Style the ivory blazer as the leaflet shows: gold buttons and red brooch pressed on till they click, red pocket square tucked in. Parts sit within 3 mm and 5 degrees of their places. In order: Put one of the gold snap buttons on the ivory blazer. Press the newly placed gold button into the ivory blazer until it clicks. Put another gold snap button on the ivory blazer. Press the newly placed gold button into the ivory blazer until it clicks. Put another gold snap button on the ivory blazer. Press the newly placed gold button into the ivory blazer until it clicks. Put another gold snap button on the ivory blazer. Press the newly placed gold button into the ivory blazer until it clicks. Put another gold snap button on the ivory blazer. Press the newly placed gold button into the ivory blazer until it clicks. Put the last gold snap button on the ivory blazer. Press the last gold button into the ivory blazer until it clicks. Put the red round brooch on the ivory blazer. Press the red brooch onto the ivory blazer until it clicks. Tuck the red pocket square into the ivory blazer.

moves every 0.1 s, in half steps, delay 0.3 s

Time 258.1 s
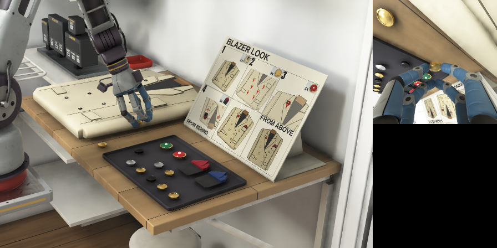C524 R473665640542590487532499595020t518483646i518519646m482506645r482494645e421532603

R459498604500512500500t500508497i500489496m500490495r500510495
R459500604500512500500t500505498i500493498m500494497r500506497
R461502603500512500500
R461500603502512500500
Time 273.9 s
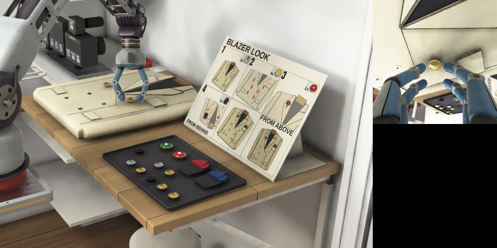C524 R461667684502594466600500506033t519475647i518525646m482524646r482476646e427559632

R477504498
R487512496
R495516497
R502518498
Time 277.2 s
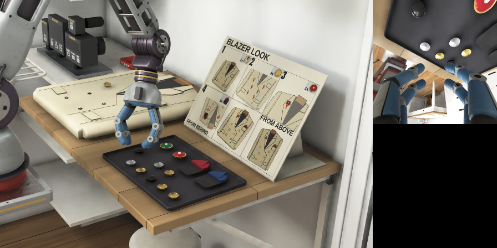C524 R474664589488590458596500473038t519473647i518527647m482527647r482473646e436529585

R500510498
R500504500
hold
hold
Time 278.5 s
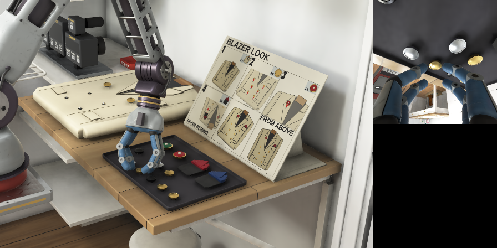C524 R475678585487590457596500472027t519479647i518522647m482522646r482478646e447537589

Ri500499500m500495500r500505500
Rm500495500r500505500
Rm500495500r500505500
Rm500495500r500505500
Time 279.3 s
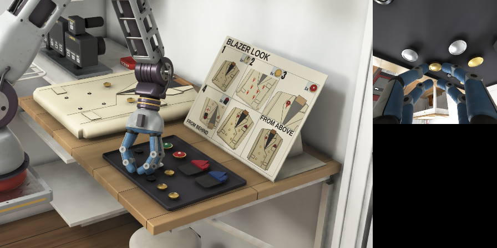C524 R475678585488590458596500472023t518482647i518521647m482511647r482490647e447538589

Rt500511496i500485495m500487493r500513493
Rt500515494i500479492m500482489r500518489
Ri500479492
hold
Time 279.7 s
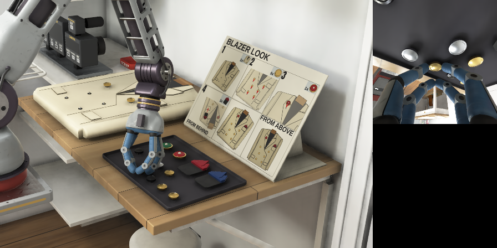C524 R475678585488590458596500472023t518482647i518521647m482507647r482494647e447538589

Rm500483491r500517491
hold
R498502500
R498488500
R498468500
R495438507t500508497i500485495m500489495r500511495
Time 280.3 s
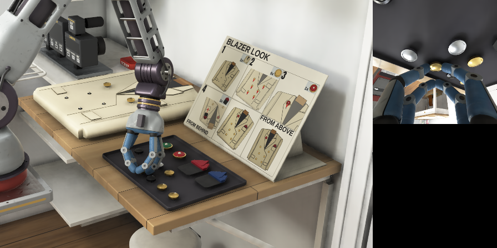C524 R475679585488590457596499472019t518485646i518520646m482505645r482495645e448538589

R492418520t500505498i500490497m500493497r500506497
R479428549
R467452580500500500500t500507498i500488497m500491496r500509496
R458476596t500509497i500486496m500489495r500511495
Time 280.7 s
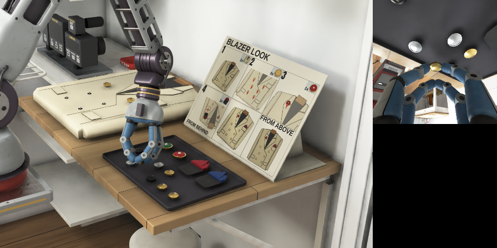C524 R474669586488590458596500472020t518484646i518520646m482506646r482495646e443534586

R457490600t500511496i500484495m500487494r500513494
R457498602t500512496i500483494m500485493r500515493
R455500603t500514495i500481493m500484492r500517492
R455502603t500514494i500480492m500483491r500518491
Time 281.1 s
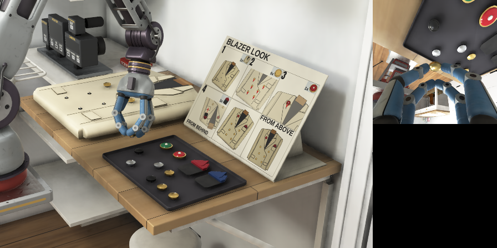C524 R467660603488590458596499472020t518483647i518519646m482506646r482494646e432529589

R457500602
R457500602r500517491
R455502603
R455502603
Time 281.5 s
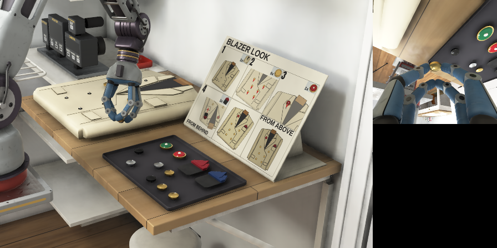C524 R457659626488590457596499472019t518484647i518519646m482505645r482495646e428532600

R457500602
R457500602
R457502602t500511496i500483494m500486493r500514493
R457502602t500513495i500481493m500484492r500516492
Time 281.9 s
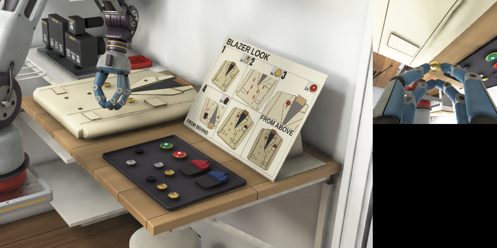C524 R448659648488590457596500472019t518484646i518519646m482505645r482495646e424538612

R455502603502500500500i500480492m500483491r500517491
R455500603t500514494
R457502602
R457506600
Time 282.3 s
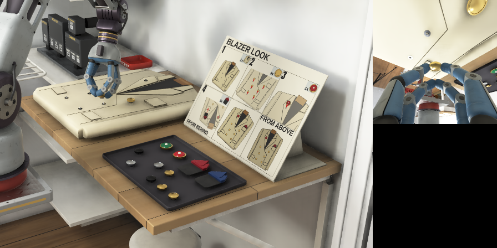C524 R438659671488590458596500472019t518484647i518519646m482505646r482495646e419547624

R458510596
R470514573
R482518544
R492512522t500511496i500483494m500486493r500514493
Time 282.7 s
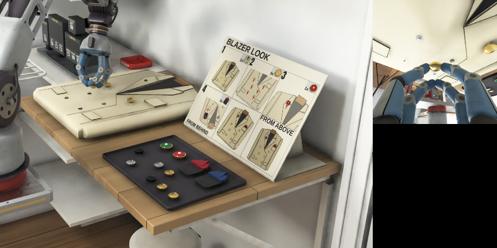C524 R428660693488590458596500472019t518484647i518519646m482505645r482495646e415559637

R496506509t500507497i500489496m500491496r500509496
Rt500506498i500491497m500493497r500507497
hold
hold
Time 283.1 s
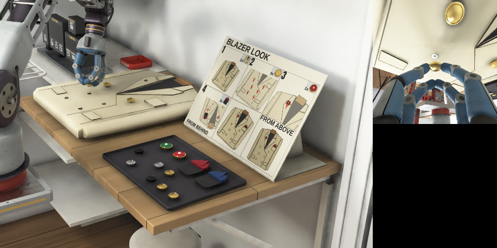C524 R425663702488590458596500472019t518484647i518519646m482505646r482495646e413569644

R500514500
R500528498
R500526498
R500516498
R500510500
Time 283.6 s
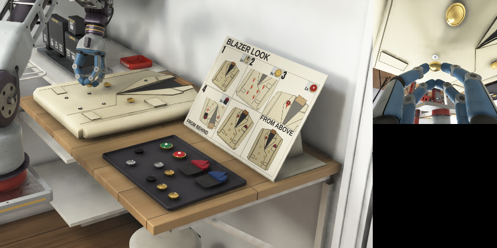C524 R425664702488590458596500472020t518483647i518519646m482506646r482494646e413569644

R500506500
hold
hold
hold
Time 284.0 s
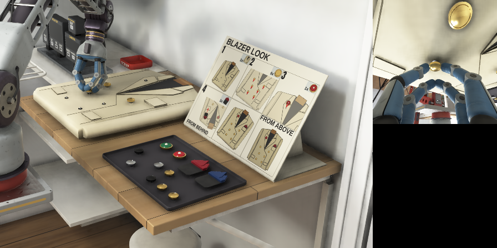C524 R425668702488590458596500472020t518483647i518519646m482506646r482494646e413571645

Rt500503499i500495499m500496499r500504499
Rt500499500i500499500m500499500r500501500
Ri500501500m500501500r500499500
hold
Rt500499499i500501499m500501499r500499499
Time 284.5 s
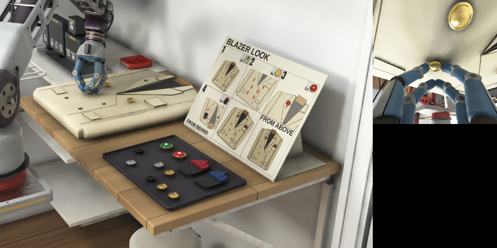C524 R425668702488590458596500472020t518483647i518519646m482506646r482494646e413571645

Rt500499500i500501500
Rt500495500i500505500m500505500r500495500
Rt500493500i500508500m500512500r500488500
Rm500515501r500485501
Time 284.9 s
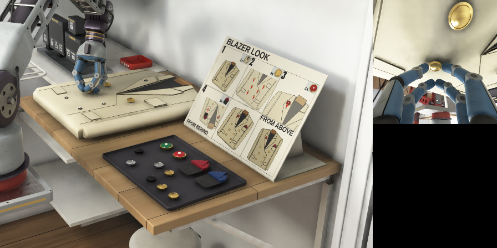C524 R425668702488590458596500472024t518481647i518521647m482508646r482493646e413571645

Rt500498500i500504500r500488501
Rt500501500i500501500
Ri500498500m500503500
hold
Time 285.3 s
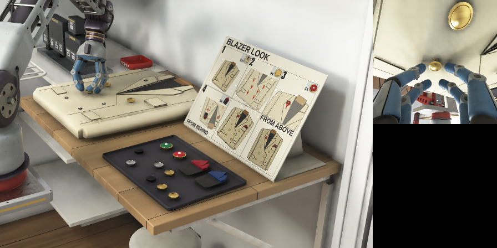C524 R425668702488590458596500472037t518475647i518528646m482518646r482483646e413571645

Ri500497500r500499500
Ri500497500
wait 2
R500490500
R498478500
R486476503
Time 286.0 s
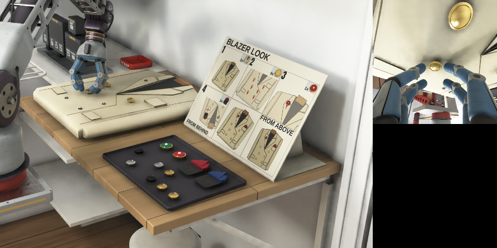C524 R425668702488590458596500472033t518476647i518525646m482524647r482476647e413571645

R475484507
R473496507
R478504504
R488512500
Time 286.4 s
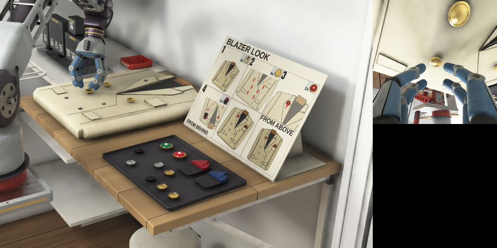C524 R423665702488590458596500472033t518476647i518524646m482524647r482476647e412570644

R496518499
R500518498
R498518498
R498518498i500501502
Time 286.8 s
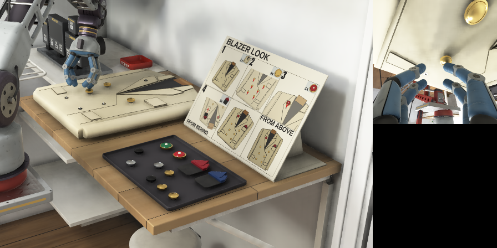C524 R419665703488590458596500472033t518476647i518524646m482524647r482476647e410570645

Ri500501503
hold
Ri500501504
R498514498t500498500i500504504m500502500r500498500
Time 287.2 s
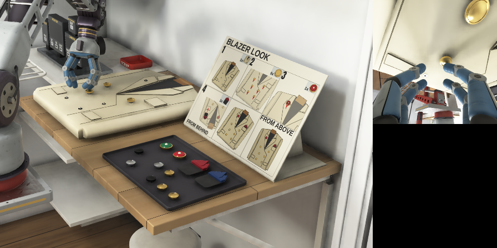C524 R419666703489590459596499472032t518476647i518524644m482524647r482476647e410570645

R498502498t500497500i500505504m500503500r500497500
R502488491i500506503
R519474464
R541466437i500502500
R553476418i500499499
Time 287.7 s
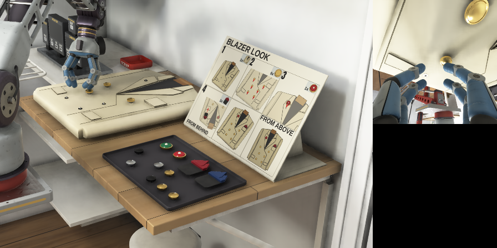C524 R419665703489591459596499472035t518474647i518525647m482526647r482474647e409569645

R558488409i500498498
R559494407
R559498407
R559500407
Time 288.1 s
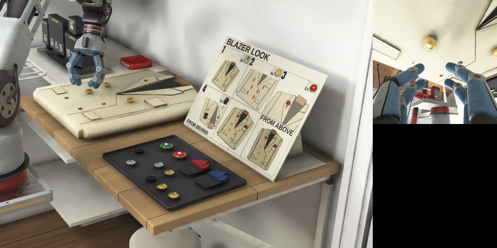C524 R426660691488590459596500472040t518473647i518529648m482527647r482473647e413558637

R559498407
R557498407
R559500407
R559500407
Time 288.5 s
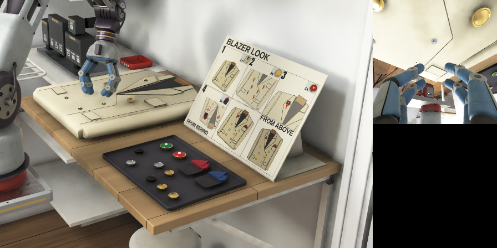C524 R439660670488590459596500472038t518473647i518527646m482527647r482473647e419548625

R559500407
R557498407
R559500407
R559500407
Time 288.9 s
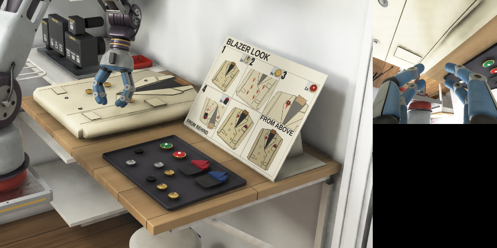C524 R452660650488590459596500472038t518473647i518527646m482527647r482473647e425540614

R559500407
R557498407
R560500409
R560500409
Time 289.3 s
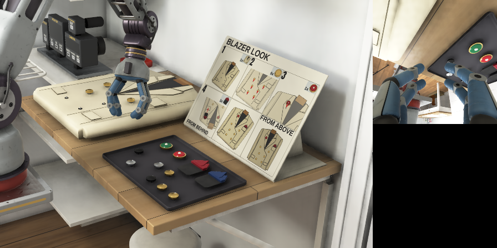C524 R465660629488590459596500472039t518473647i518527646m482527647r482473647e431536603

R557500407
R557504407498498500500
R558512409
R555530416500500500500
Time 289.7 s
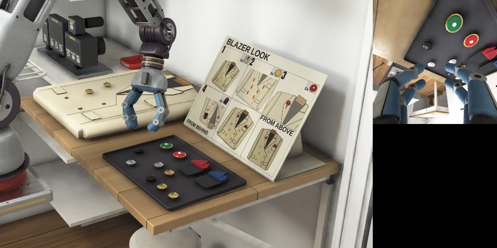C524 R478660609488590458596500472039t518473647i518527646m482527647r482473647e437534593

R545546426
R528550456
R511542484
R502528498
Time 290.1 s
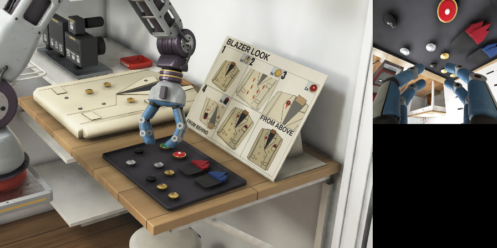C524 R490663589487590458596500472039t518473647i518527646m482527647r482473647e445534584

R500512500
R500502502
hold
hold
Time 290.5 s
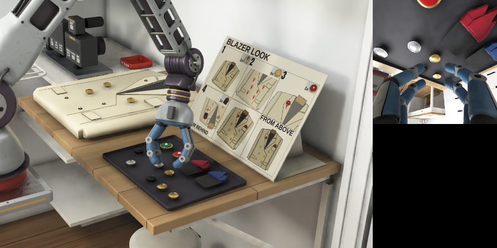C524 R494672583487590458596500472039t518473647i518527646m482527647r482473647e452539584

R500516498t500504500i500497500m500497500r500504500
R497530496t500505500i500495500m500495500r500506500
R497530496t500505500m500495500
R500522500t500505500i500495500m500495500r500506500
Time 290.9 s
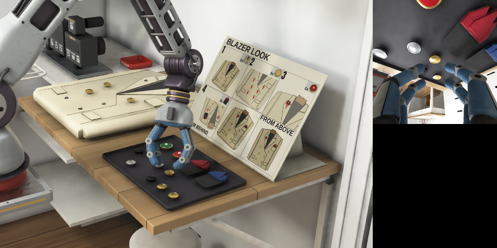C524 R494672583488590458596500472038t518473647i518527646m482527647r482473647e452539584

R500514500t500505500i500495500m500495500r500506500
R500508500t500505500i500495500m500495500r500506500
Rt500505500m500495500r500506500
R498506500t500506500i500495500m500495500r500506500
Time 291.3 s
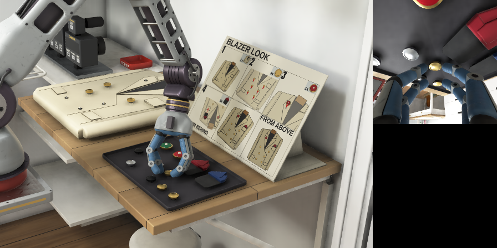C524 R493678582488590458596500472026t518480647i518522646m482521647r482480647e456542586

Rt500501500i500499500m500495500r500506500
Ri500499500m500495500r500506500
Rm500495500r500506500
Rm500495500r500506500
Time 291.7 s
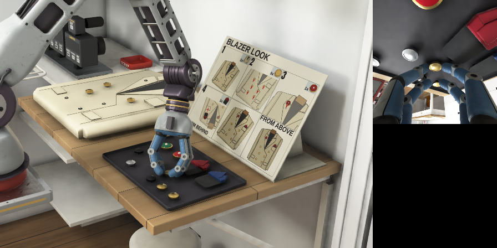C524 R493678582488590458596500472023t518483648i518521647m482515647r482487647e456542586

Rm500495500
Rm500495500
Rt500502499i500498500m500498499r500503499
Rt500508497i500491497m500492496r500510495
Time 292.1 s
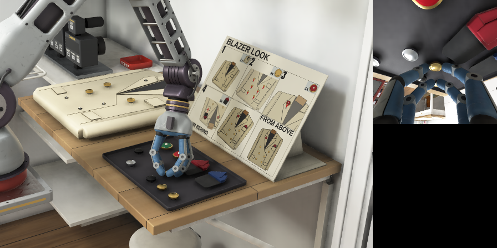C524 R493678582488590458596500472023t518482647i518521647m482510647r482494647e456542586

Rt500513495i500483494m500485492r500517491
Rt500514494i500479492m500481490r500520488
hold
Rr500519490
hold
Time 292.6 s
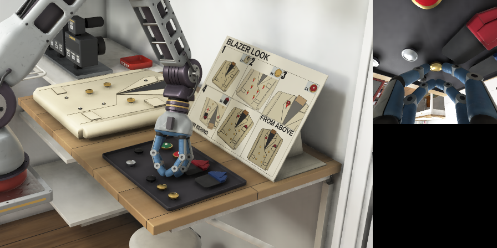C524 R494678582488590458596499472020t518485646i518521646m482507646r482496646e456543586

hold
R498490500
R498470502
R497440507t500510496i500482494m500485492r500516491
R491420516t500506498i500488497m500491496r500510495
R474428544t500504499i500490498m500493497r500508496
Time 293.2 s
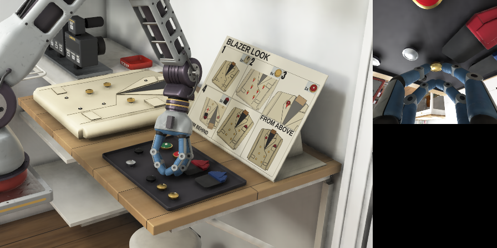C524 R493677582488590458596500472019t518485646i518520646m482507646r482496646e455542586

R459450573t500507498i500488497m500490496r500510495
R452474589t500509497i500487496m500488495r500513494
R449488594t500511496i500485495m500486494r500515493
R448498596t500512495i500483493m500484492r500516491
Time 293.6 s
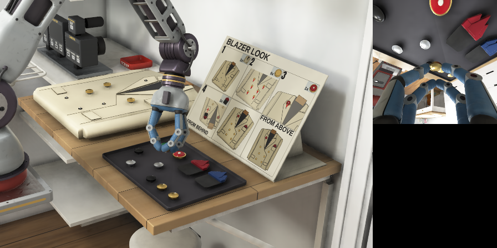C524 R489662589488590458596500472020t518484647i518520646m482508646r482496646e446534584

R447500594t500513494i500481492m500482491r500518490
R447502594i500480492r500519489
R447500594
R448500596500500500500
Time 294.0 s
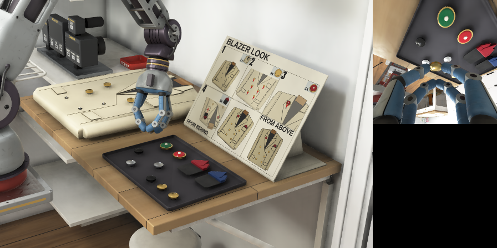C524 R478660610488590458596500472019t518484647i518520646m482507646r482497646e438534593

R448502596
R448502596
R447500594t501512495i500483493m500483491r500517491
R447500594t501513495i500481493m500482491r500518490
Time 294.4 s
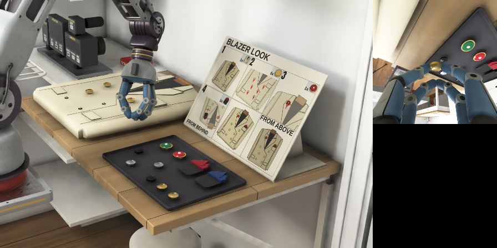C524 R467660631488590457596499472019t518484646i518519646m482507646r482497646e433537603

R448502596t500512495i500483493m500483492r500517491
R448502596t500511496i500485494m500485493r500515492
R449502594t500512495i500483493m500484492r500517491
R449506594t500513495i500480493m500482491r500519490
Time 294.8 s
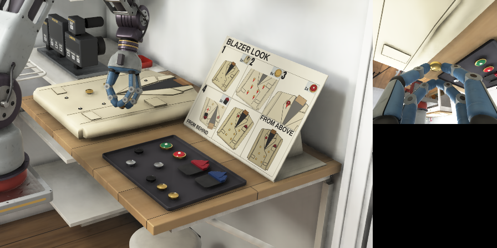C524 R455660652488590458596499472019t519484646i518519646m482507646r482497646e428542614

R450510589t500511495i500483494m500484492r500516491
R462514567t500510496i500486495m500486494r500514493
R478516541t500511495i500484494m500484492r500516491
R490514520t500510496i500485495m500486494r500514493
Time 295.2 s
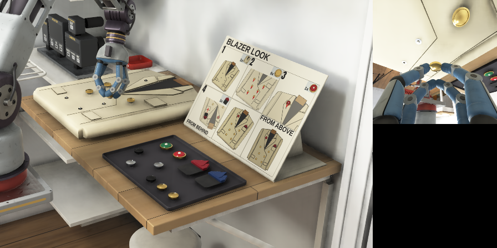C524 R444661673488590458596500472019t518484646i518519646m482507646r482497646e422549626

Rt500506498i500492497m500492496r500508496
R500500502
hold
R500500500m500492497
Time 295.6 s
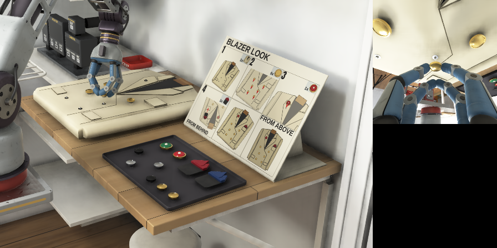C524 R439663681488590458596500472019t518484646i518520646m482507646r482497646e420556633

hold
R500502498
R499514496
R499524494
R499524496
R500516498
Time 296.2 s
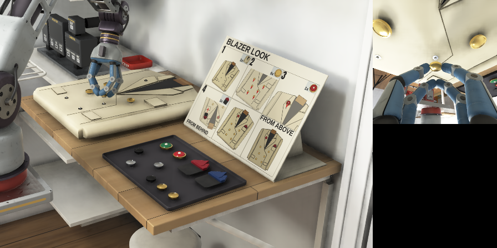C524 R439664681488590458596500472020t518484647i518520646m482508646r482496646e420556633

R500510500
hold
R500502500
hold
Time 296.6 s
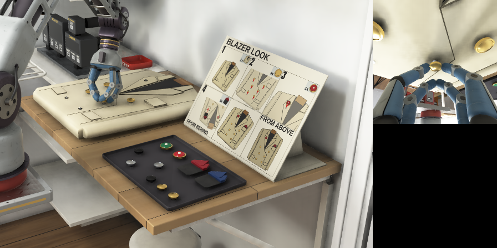C524 R439668680488590458596500472020t518484647i518520646m482508646r482496646e421557634

hold
hold
Rt500503499i500495499m500496498r500504498
Rt500500499i500499500m500499500r500501500
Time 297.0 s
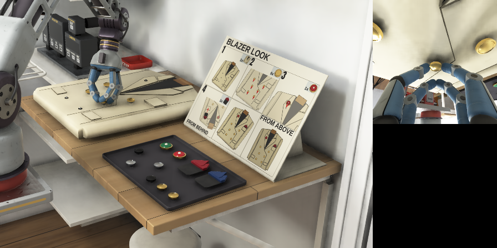C524 R439669680488590458596500472020t518484647i518520646m482508646r482496646e421558634

Rt500499500i500501500m500501500r500499500
hold
Rt500499500i500501499m500501499r500499499
Rt500499500i500501500m500501500
Rt500495500i500505500m500505500r500495500
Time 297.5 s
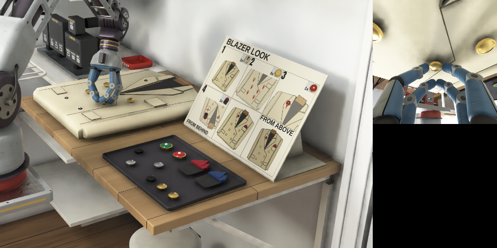C524 R439669680488590458596500472023t518482647i518521646m482509647r482495647e421558634

Rt500492500i500509501m500512501r500488501
Rt500494500m500513501r500484501
Rt500498500i500504500m500510500r500486500
hold
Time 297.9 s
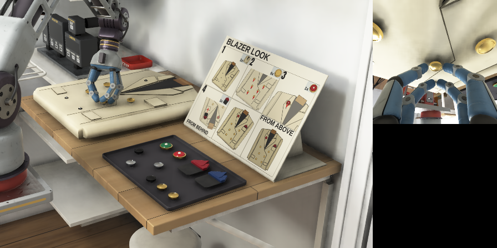C524 R439669680488590458596500472030t518479647i518524646m482512646r482492646e421558634

Ri500499500
Ri500498500
Ri500497500
Ri500497500
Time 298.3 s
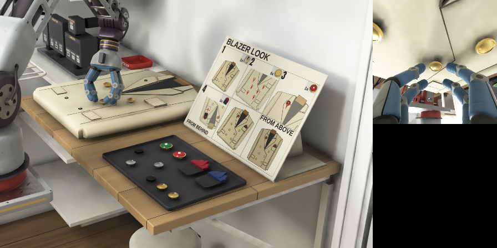C524 R439669680488590458596500472039t518475647i518530646m482524647r482477646e421558634

Ri500497500
Ri500497500
R500494500
R500480500
R493474504
R481480506
R475490507
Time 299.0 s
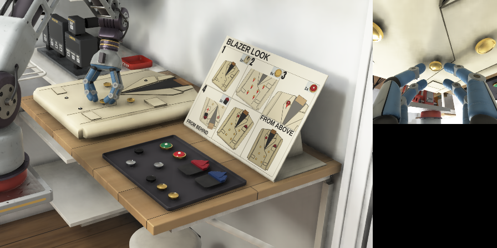C524 R439668680488590458596500472034t518475647i518525646m482524646r482476646e421557634

R477500507
R483508505
R492516502
R497518496
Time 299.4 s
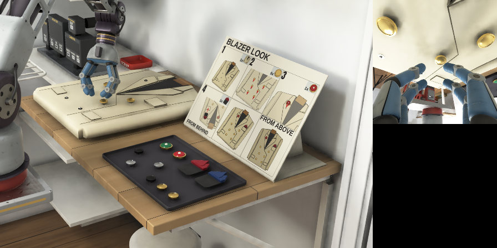C524 R436664681488590458596500472033t518475647i518524646m482524646r482476646e418555633

R499518496
R499518496i500501502
Ri500501503
Ri500502504
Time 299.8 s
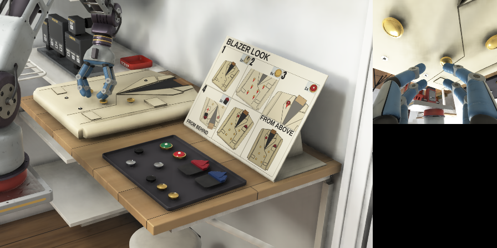C524 R433666681488590458596500472032t518475647i518523645m482524646r482476646e417556634

hold
Ri500503504
R497508496t500498500i500507504m500503500r500497500
R497492496i500508504
R508478478
